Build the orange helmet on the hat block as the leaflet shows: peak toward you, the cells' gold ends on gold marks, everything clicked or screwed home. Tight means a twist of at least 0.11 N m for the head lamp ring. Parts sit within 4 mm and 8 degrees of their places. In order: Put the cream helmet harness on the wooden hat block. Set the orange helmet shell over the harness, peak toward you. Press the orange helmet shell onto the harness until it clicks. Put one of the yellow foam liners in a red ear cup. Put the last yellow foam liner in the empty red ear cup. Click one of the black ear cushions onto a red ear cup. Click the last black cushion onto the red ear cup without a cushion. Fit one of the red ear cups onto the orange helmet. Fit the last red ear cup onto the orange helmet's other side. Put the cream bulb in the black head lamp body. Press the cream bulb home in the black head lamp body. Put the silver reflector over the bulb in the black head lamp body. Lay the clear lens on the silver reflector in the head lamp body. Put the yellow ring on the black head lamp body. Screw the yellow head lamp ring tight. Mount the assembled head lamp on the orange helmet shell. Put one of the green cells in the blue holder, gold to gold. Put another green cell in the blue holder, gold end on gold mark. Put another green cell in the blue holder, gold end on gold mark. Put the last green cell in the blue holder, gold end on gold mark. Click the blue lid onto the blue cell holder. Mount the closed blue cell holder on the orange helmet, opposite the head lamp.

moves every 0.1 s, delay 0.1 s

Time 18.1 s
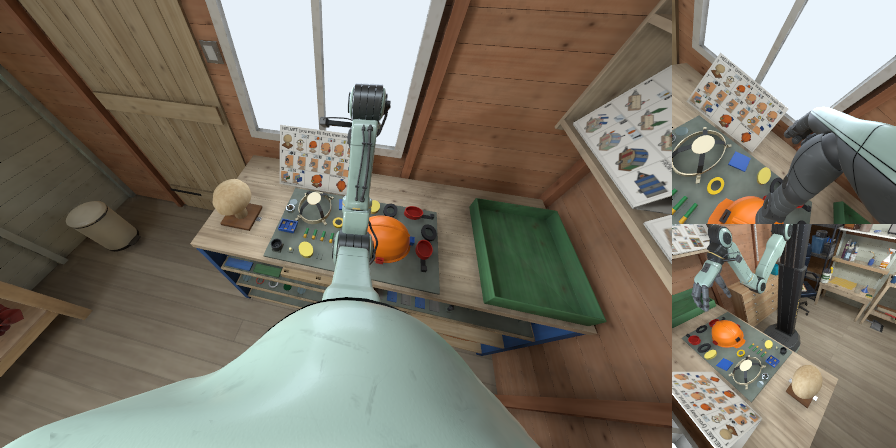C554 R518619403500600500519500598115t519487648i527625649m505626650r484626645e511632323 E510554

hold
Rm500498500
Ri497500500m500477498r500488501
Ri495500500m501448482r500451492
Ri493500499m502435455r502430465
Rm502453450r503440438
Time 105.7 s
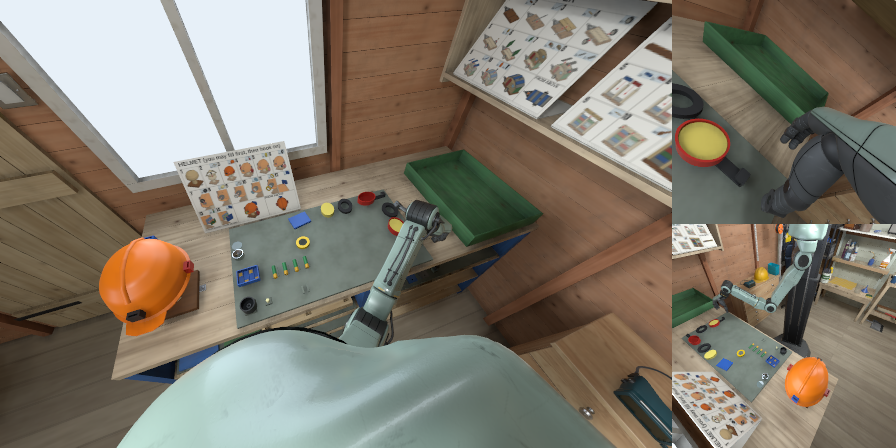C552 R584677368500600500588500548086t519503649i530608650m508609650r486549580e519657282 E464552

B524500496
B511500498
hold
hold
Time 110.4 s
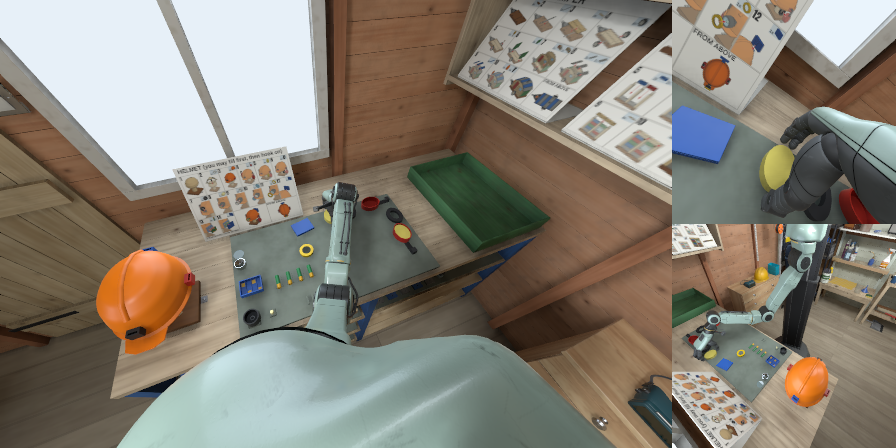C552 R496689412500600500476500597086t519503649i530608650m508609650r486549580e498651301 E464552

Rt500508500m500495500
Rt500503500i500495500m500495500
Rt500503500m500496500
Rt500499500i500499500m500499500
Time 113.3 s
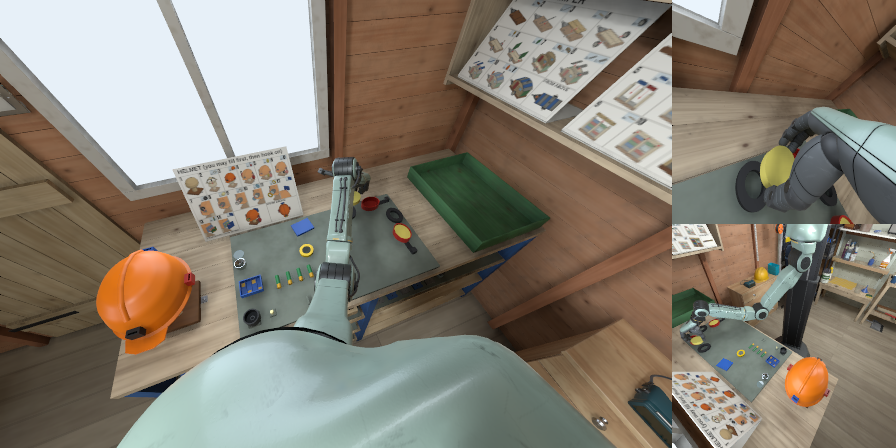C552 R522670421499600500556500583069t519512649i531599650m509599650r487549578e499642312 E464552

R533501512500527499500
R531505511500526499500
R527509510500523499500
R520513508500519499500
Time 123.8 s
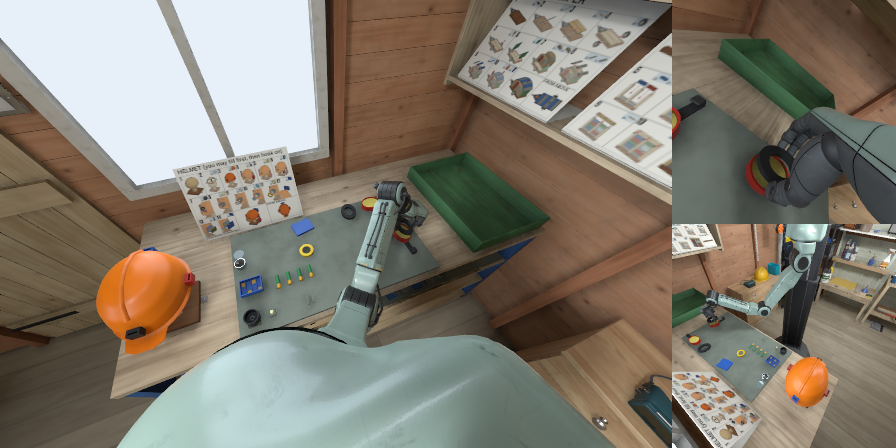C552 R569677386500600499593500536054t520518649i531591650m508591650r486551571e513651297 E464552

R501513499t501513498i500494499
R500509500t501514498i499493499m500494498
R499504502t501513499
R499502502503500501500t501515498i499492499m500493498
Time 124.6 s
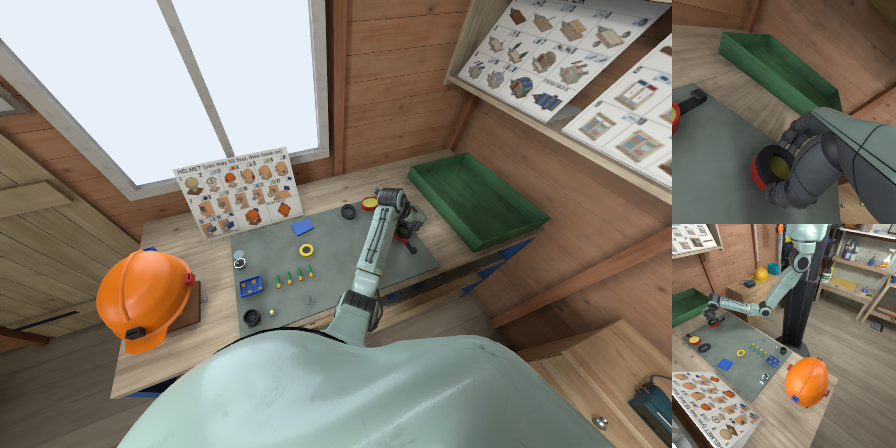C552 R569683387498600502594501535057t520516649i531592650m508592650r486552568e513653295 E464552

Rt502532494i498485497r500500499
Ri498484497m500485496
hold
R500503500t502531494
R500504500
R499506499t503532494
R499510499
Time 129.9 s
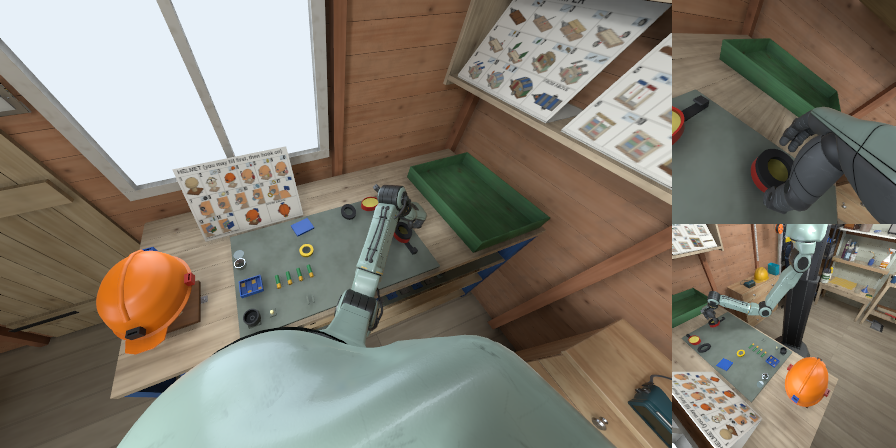C552 R568678387498600503594501535073t519510649i531602650m508602650r487548580e513652296 E464552

R464476521499504499500
R454482526498505500500
R448488530498505500500
R446494531499505499500
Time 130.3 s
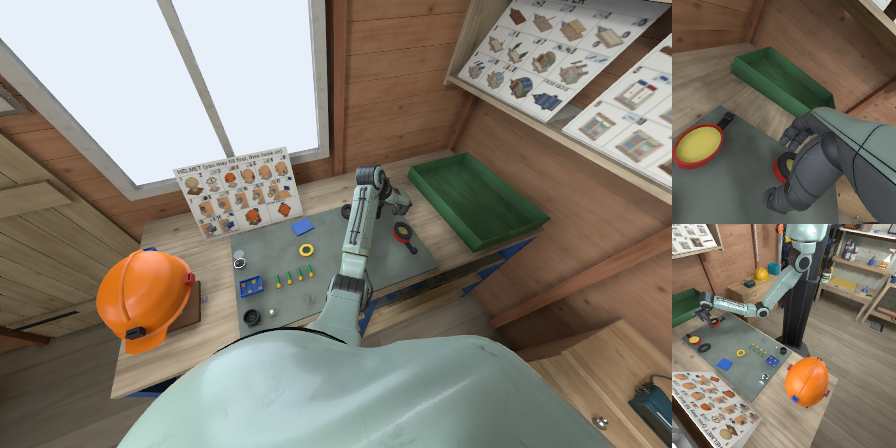C552 R551669397499600502596501528075t519509649i531603650m508603650r487548580e507647305 E464552

R446498531499505500500
R447504529499505500500
R451510528499504500500
R461516522499504500500
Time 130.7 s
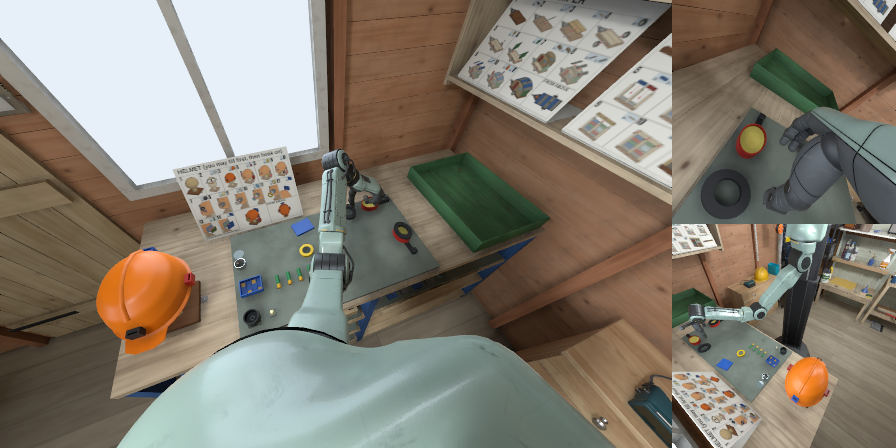C552 R527670411500600500598500520075t519509649i531603650m508603650r487548580e496638317 E464552

R471517516500503500500
R483515509
R493510504
R498505501
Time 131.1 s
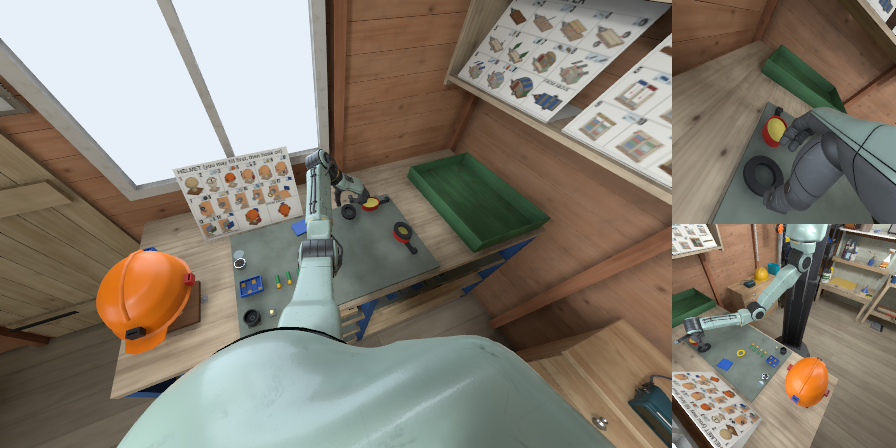C552 R516677418500600499599500517075t519509649i531603650m508603650r487548580e489630323 E464552

R500502500
R500501500500501500500
hold
hold
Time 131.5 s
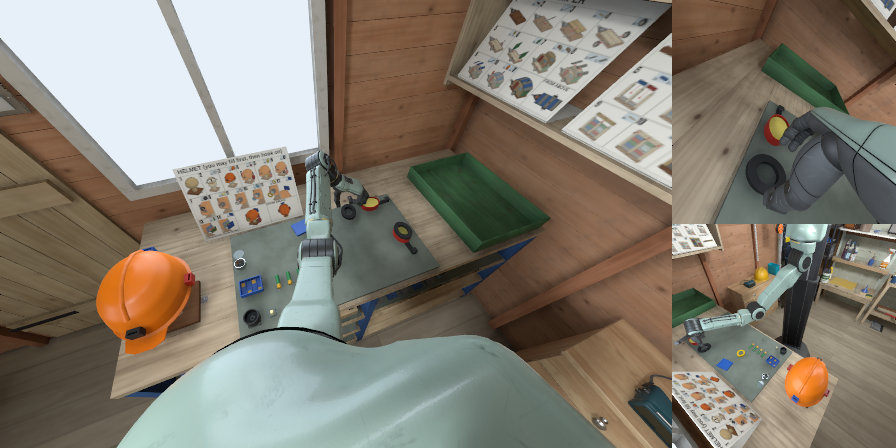C552 R516678418500600500599500516075t519509649i531603650m508603650r487548580e489630323 E464552

hold
R500504500
R500510500
R499518500
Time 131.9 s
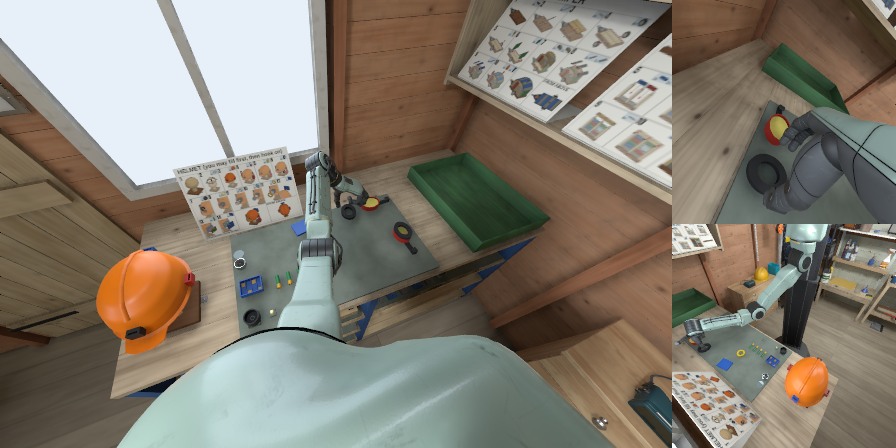C552 R516679418500600500599500516075t519509649i531603650m508603650r487548580e489630323 E464552

R499522500
R499520500
R500515500
R500509500
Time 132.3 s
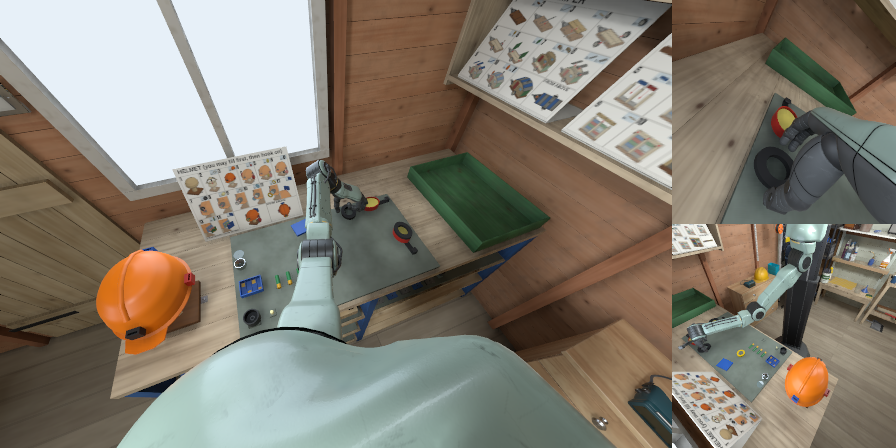C552 R516688418500600499599500516075t519509649i531603650m508603650r487548580e489630323 E464552

R500505499
hold
hold
R500500501
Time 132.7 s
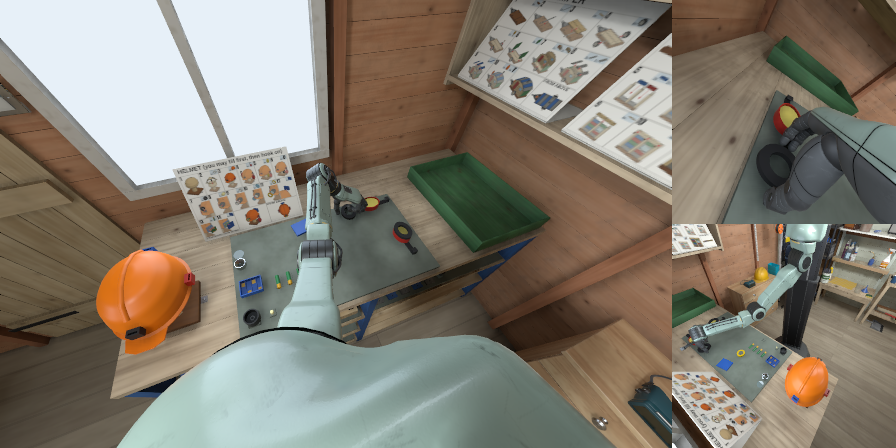C552 R516690418500600500599500516075t519509649i531603650m508603650r487548580e489631323 E464552

Rt500504500i500495500m500497500
R500500500t500507500i500492500m500493500
Rt500510500i500489500m500490500
Rt500510500i500495500m500495500
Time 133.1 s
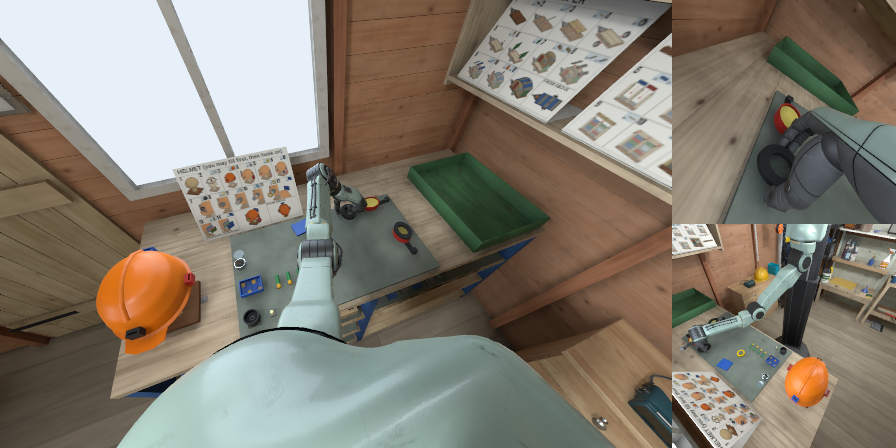C552 R516690418500600500599500516065t519514649i531597650m508598650r487548580e489631323 E464552

Rt500499500i500500501m500499500
Rt501511499i499495500m500496499r500501499
Rt502523497i499488499m500489498r500500496
Rt503533493i499483497m500484496
Rr500500496
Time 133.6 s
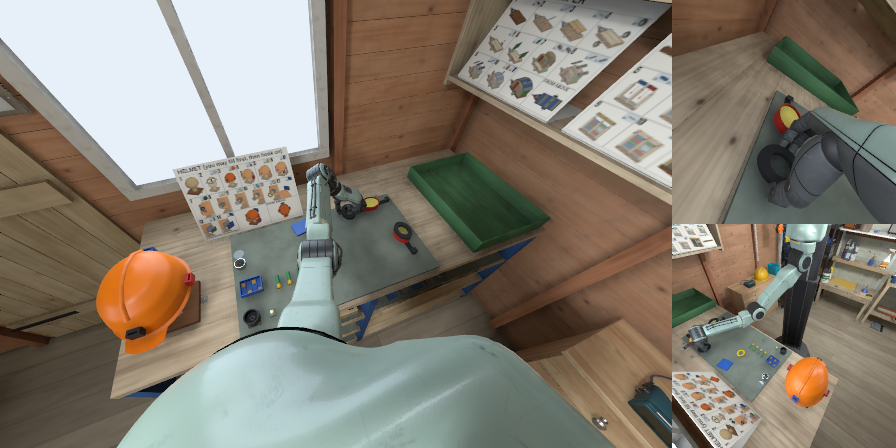C552 R516690418500600500599500516057t519518649i531594650m508594650r487548577e489631323 E464552

Rt503533493i498481497m499482496r500500497
Rt502530493i498481497r500500497
Rt502525495i499484497m499486497r500501497
Rt501519496i500490498m500491498r500501497
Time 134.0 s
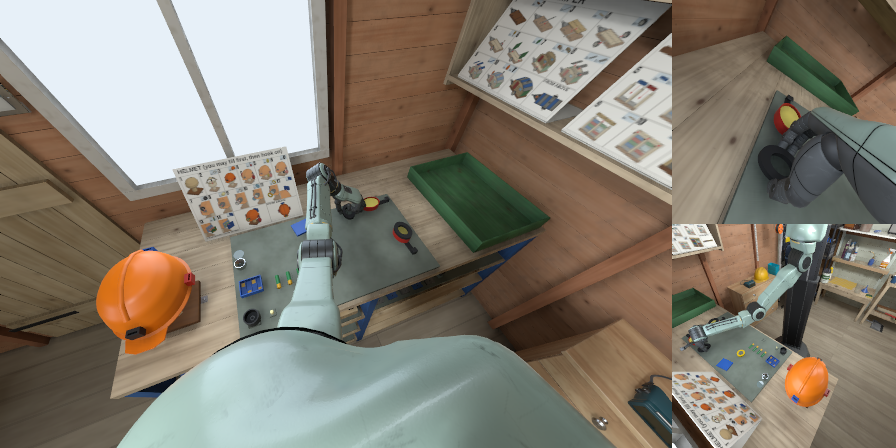C552 R516690418500600500599500516048t519522648i530589650m508589649r487548573e489631323 E464552

Rt501512498i500494499m500495499r500501497
Rt501508499i500496500m500498500r500501497
R500498500t501504500i500498500m500499500r500501497
R500495500500499500500t501503500i500498500m500499500r500501498
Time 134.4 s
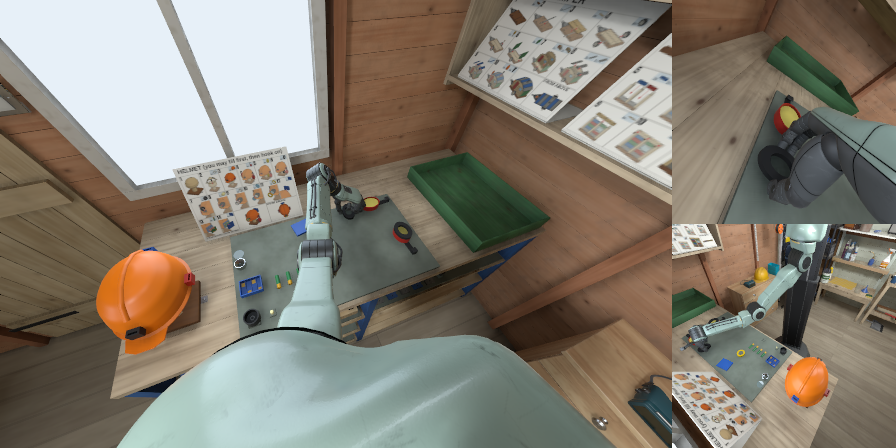C552 R516690418500600500599500516050t519521648i531590650m508590650r487550569e489631323 E464552

R501490500501496500500t500502500i500499500m500499500r500501501
R502485500500492500500t500502500m499500500r500500503
R504483501500487500500r500499504
R507483503500481500500t501507499i500497499m500498499r500499502
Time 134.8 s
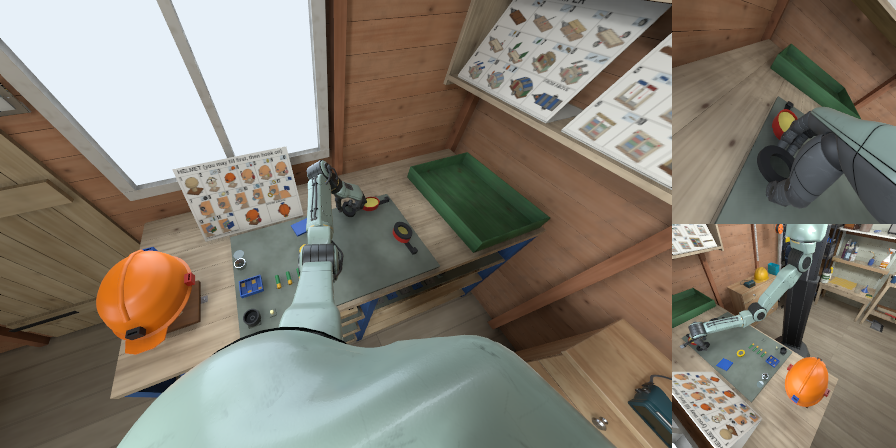C552 R516685418500600500597500525054t519518649i531591650m508592650r487551570e489633321 E464552

R510485504500475500500t501511499i499495499m500496499r500500499
R512487505500472501500t501514498i499493499m500494498r500501497
R514489505500472501500t501517498i499491499m500492498
R515490506500471500500t501518497r500501498
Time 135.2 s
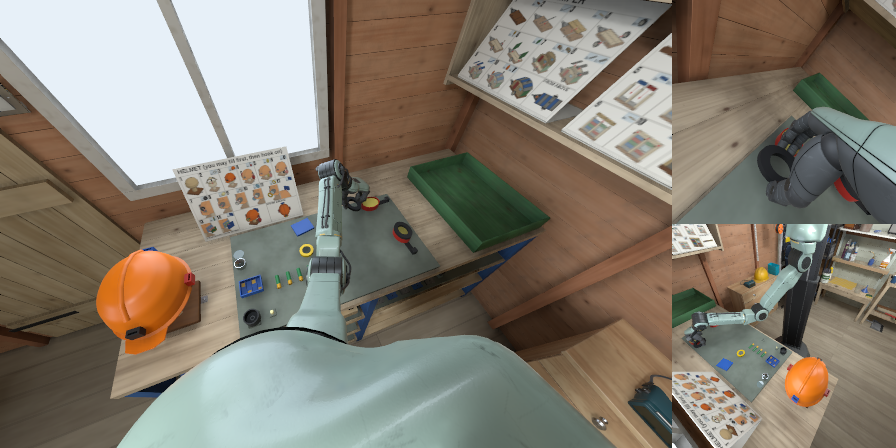C552 R521678420500600499580501560053t519519649i531591650m508591649r487551569e494639315 E464552

R515492506501471500500i499490499m500492499
R515493506501471500500t501515498i499491499r500501499
R516493506500471500500t501512499i499493499m499494499
R516493507500471501500t501509499i500495499m500496499
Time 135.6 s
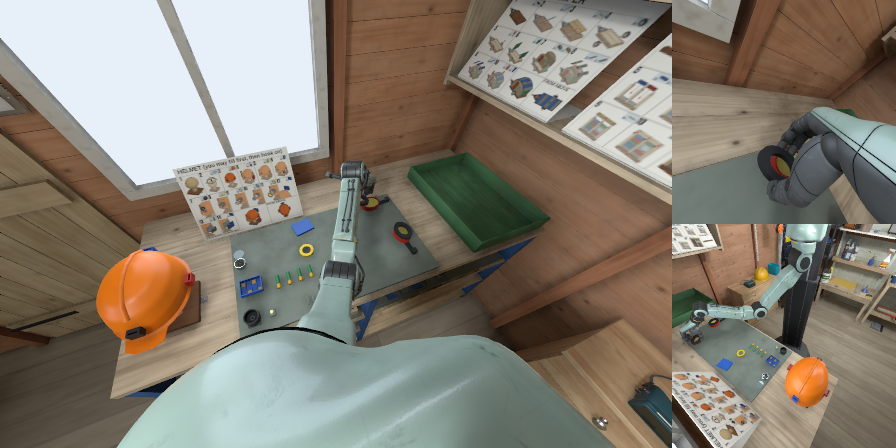C552 R528675423501600499545500589051t519521648i531590650m508590650r486552568e502641312 E464552

R516495507501471501500t501506499i500496499m500497499
R517496506501471501500t501505500i500497500m500498500
R517498506500471501500t501504500i500498500m500499500r500499502
R516501506500472501500r500498503
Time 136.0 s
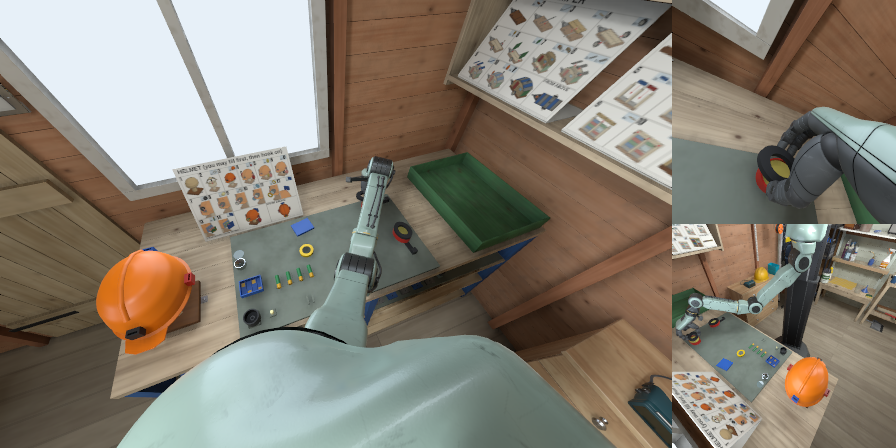C552 R535673425501600500502500600053t519519649i531590650m508591650r486552568e513637315 E464552

R513504506500476501500
R510507504501480501500r500499502
R506508502501486501500t500508499i499496499m500497499
R503508501500492501500t500510499i499495499m500496499r500501499
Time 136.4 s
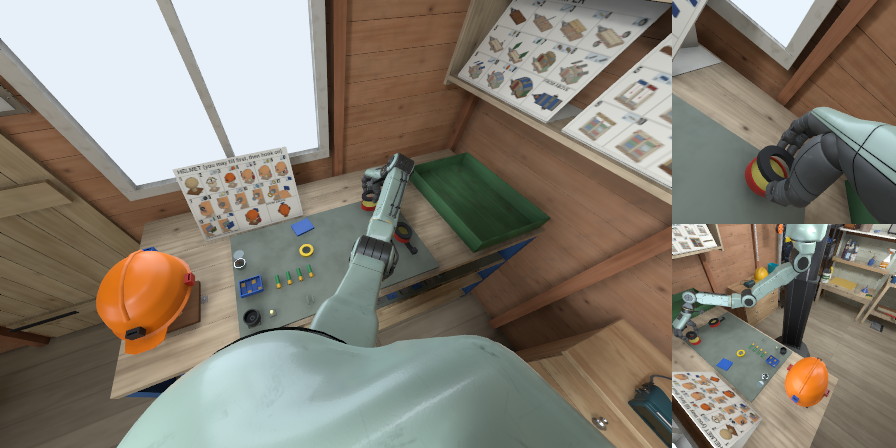C552 R540675427501600501467500595054t519518649i531591650m508591650r487550571e522626320 E464552

R501505500500496500500t500511499i499494499m500495499r500501498
Rt501513498i499493499r500501497
Rm499494498r500501498
R500500500
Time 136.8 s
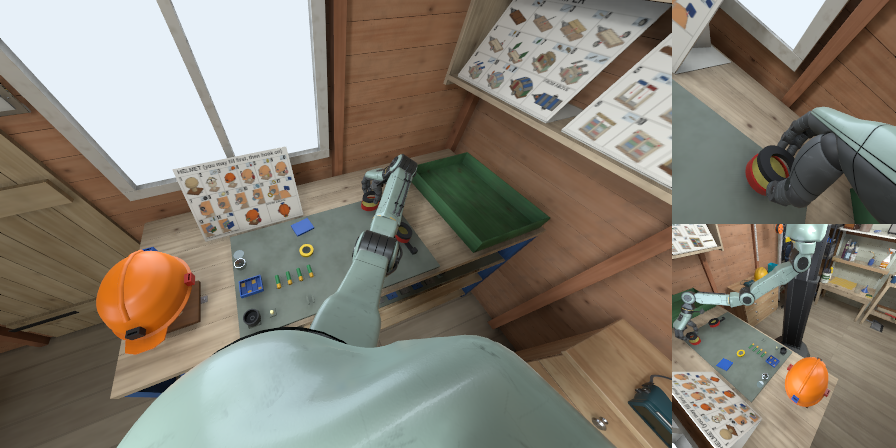C552 R541677428500600501462500593053t519519649i531590650m508591650r487551569e524623322 E464552

Rt501510499i500494499m500495499
Rr500500499
hold
Rt501509499m500496499
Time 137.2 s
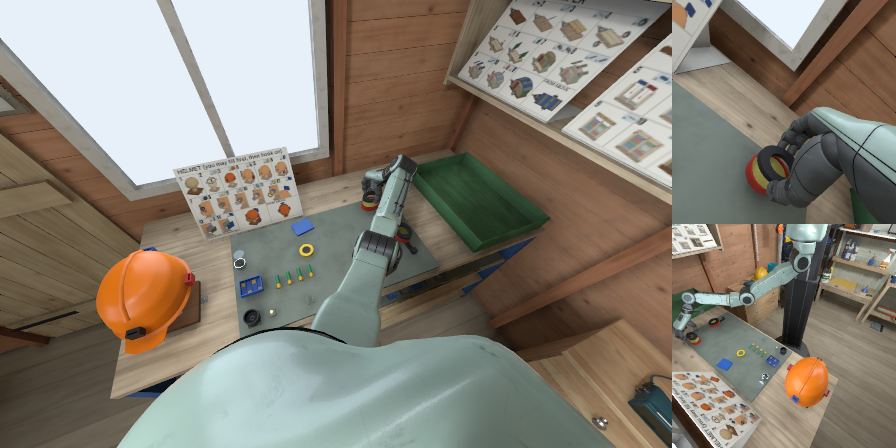C552 R541677428500600501462499593052t519520649i531590650m508591650r486552568e524623322 E464552

Rt501508499i499496499
R500502500500500499500t501507499m500497499
R500506500501500497500i499496500
R499510500502500495500t501510499i500495500m499496499
R499513500502500495500t501514498i500493499m499495499
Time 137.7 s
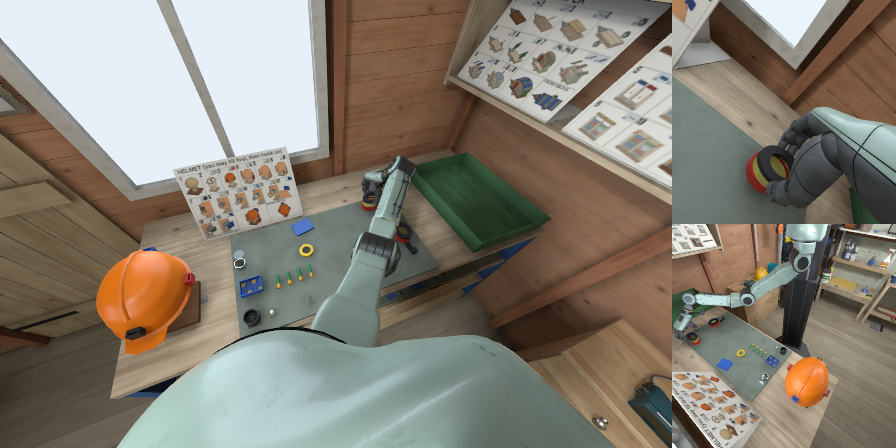C552 R541679428503600502462500593053t519519648i531590650m508591650r487552567e523624321 E464552

R499511500501500496500m500494499
R498507499
R498503500499500502500t501515498i499492499
R499502500498500505500t501518498i499491499m500492498
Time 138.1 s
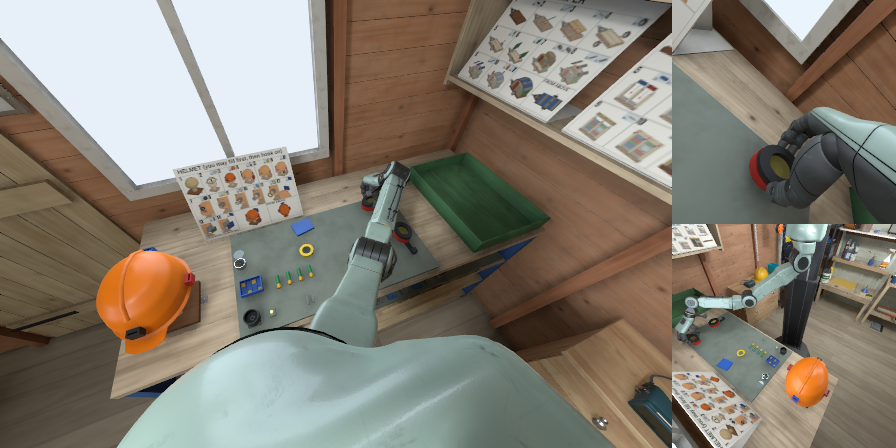C552 R541683428507600503462500593055t519518648i531591650m508592650r487552567e521627320 E464552

R501501500498500505500t501520498i498490499m499491498
R501502500499500504500t502522497i498489499m499490498
R501502500499500502500t502523496i498488498
hold
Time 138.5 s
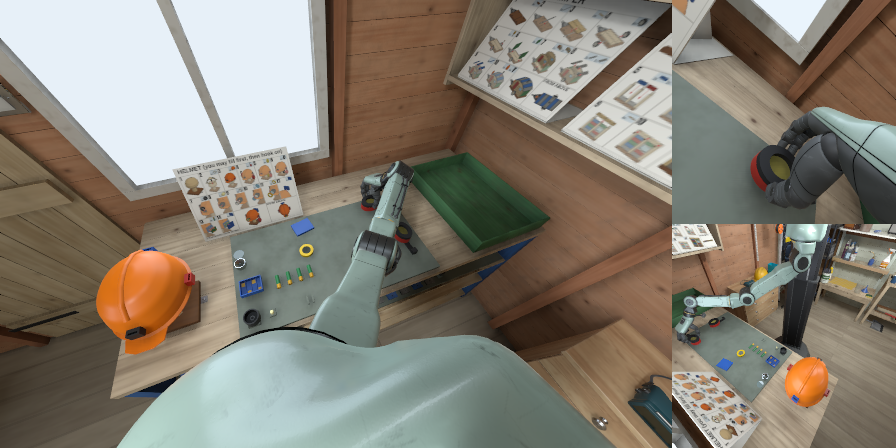C552 R541683428501600500462500593057t519516649i531592650m508592650r487552567e524623322 E464552

Rm500489497
Rt502527496i499487498m500488497
Rt502531494i499485497m500487496
R500503499t502534493i498484497m500485496
R500505499t502535493
R500507498i498483497
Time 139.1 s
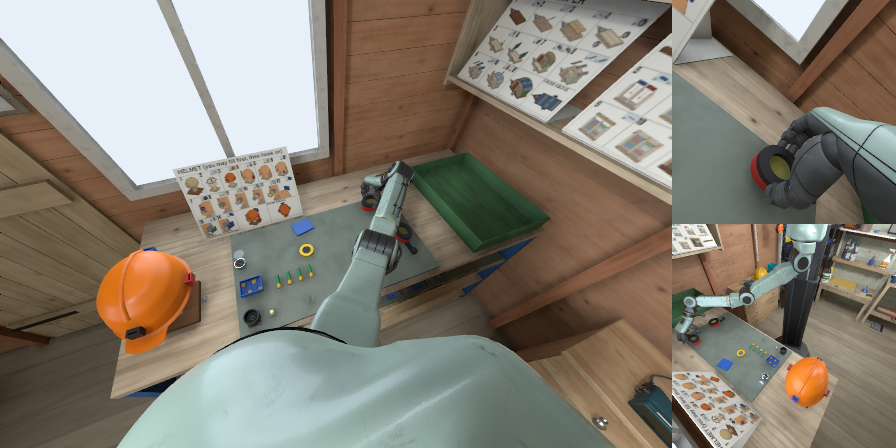C552 R541684428501600500462500593058t519515649i531592650m508593650r487552567e524622322 E464552

R501511498
R501514497
R501515497t502533494i498484497
R501516497
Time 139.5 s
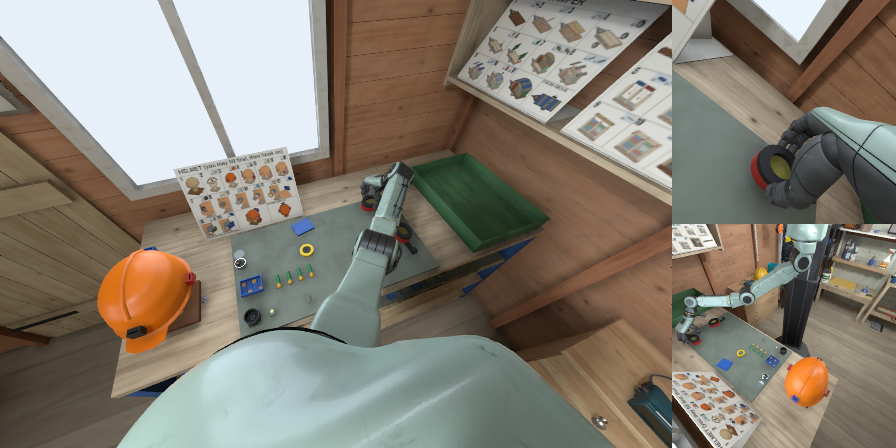C551 R541684429501600501462499593058t519516649i531592650m508593650r487552567e524622323 E464552

hold
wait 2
R501512498t503534493i498483497m500484496
R501508498
R501502499
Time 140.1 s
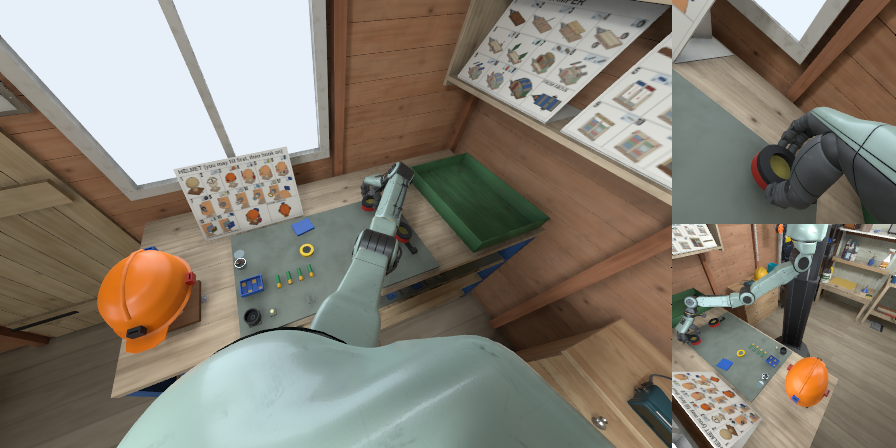C551 R541684429501600501462500593058t519516649i531592650m508593650r487552567e524622323 E464552

R500497499
R500493500
R500491501
Rt502533494
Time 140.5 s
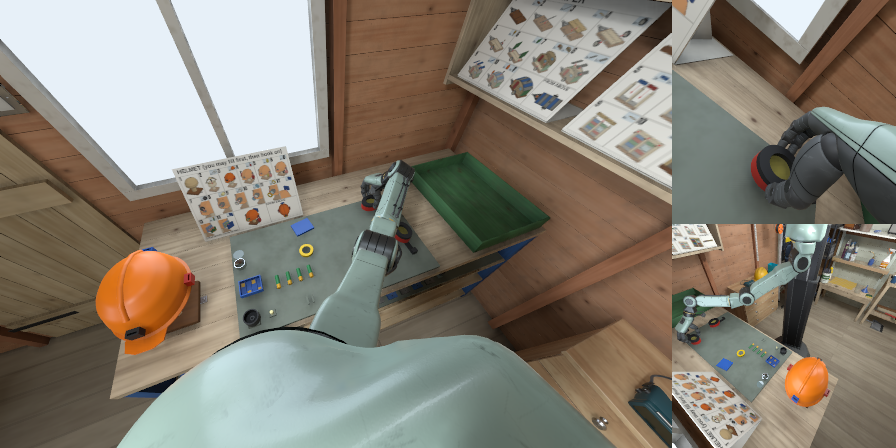C552 R541683427501600500462501593058t519516649i531592650m508593650r487552567e524623322 E464552

hold
Rt502532494i498484497m500485496
R500499500t502531495i498485498m500486497
Rt502530495
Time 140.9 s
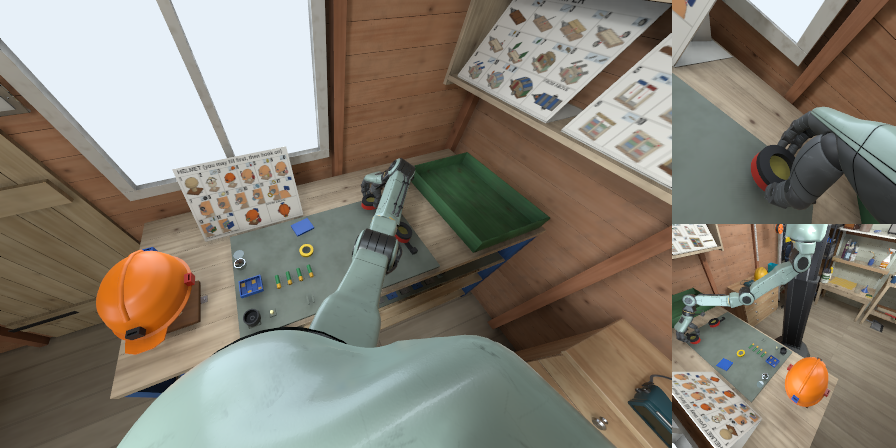C552 R541682428501600500462501593058t519515649i531592650m508593650r487552567e524622322 E464552

hold
Rt502529495
Rt502528496i499486498m500486497
Rt502527496m500487497
R498497499
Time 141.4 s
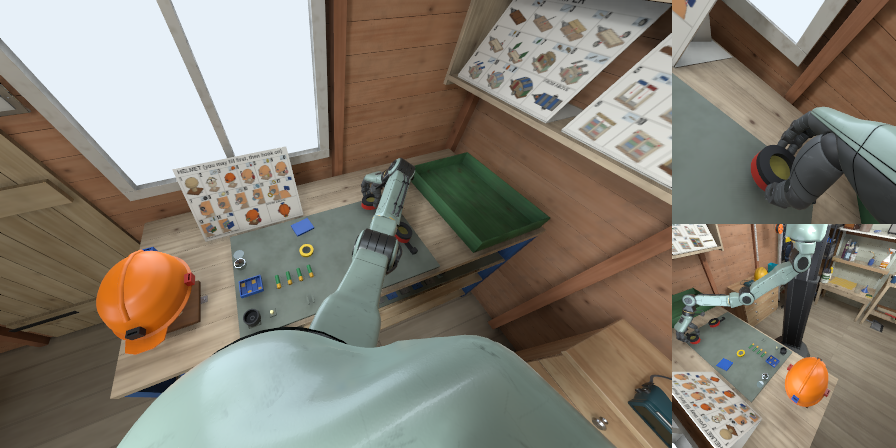C552 R541681428501600500462501593058t519515649i531592650m508593650r487552567e524622322 E464552

R496493498500501500500t502527496i498487498
R490489496500503500500
R484486494500506500500
R476487491500508500500
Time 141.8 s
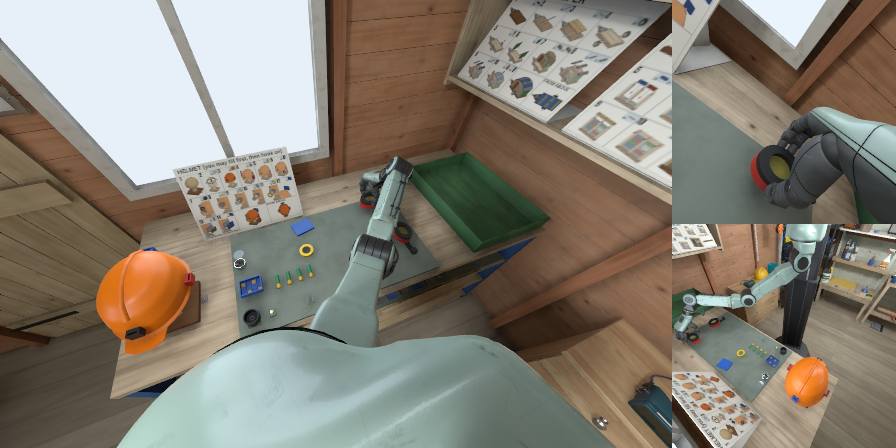C552 R538678427501600500466500594058t519515649i531592650m508593650r487552567e522625321 E464552

R470489489500509500500
R464491487500510500500
R456492484499512500500
R449494481499514500500
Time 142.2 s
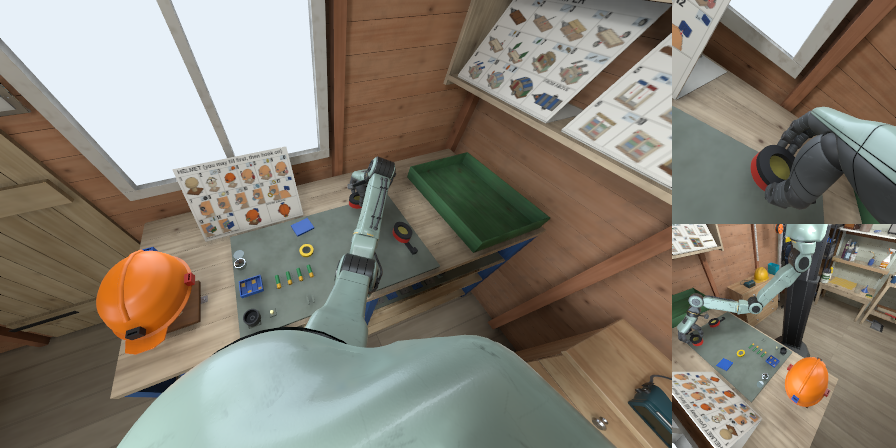C552 R524673422501600500480500598058t519515649i531592650m508593650r487552567e513637314 E464552

R445495480499515500500
R443497479499516500500
R443498479499516500500
R443498479499516500500
